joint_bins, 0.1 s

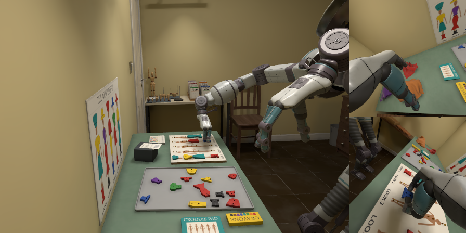R joints 88 77 -86 88 128 -65 -96, 577 -502 51, 0 4 -100, 0 100 4, 8, tips 24 38 133, 26 77 135, 9 55 79. L joints 105 94 -59 141 71 -86 66, 498 416 403, 2 1 -100, -94 -35 -3, 119, tips 22 14 152, 30 -130 154, 6 -130 154. Torso joints 459. Base. Camera 783 1053 645, -1 -96 -26, -100 1 -2

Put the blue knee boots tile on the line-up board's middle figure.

134 129 118 127 131 130 124 0 128 128 128 128 128 128 128 128 130 128 128 128 128 128 128 128 255 128 128 128 128 128 128 128 128 128 128 128 128 128
